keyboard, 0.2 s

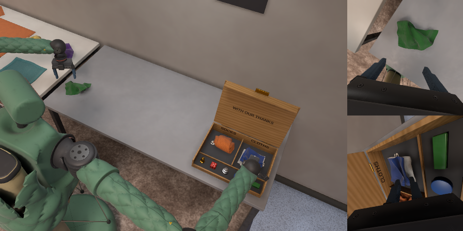R 467 1369 782, 28 79 54, -37 61 -70, 24. L -625 1295 1343, 1 99 -14, 100 0 4, 98. Base. Camera 2258, 3 78 63, 100 -4 0

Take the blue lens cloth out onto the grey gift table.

R> r1 w4 i1 e2 j2
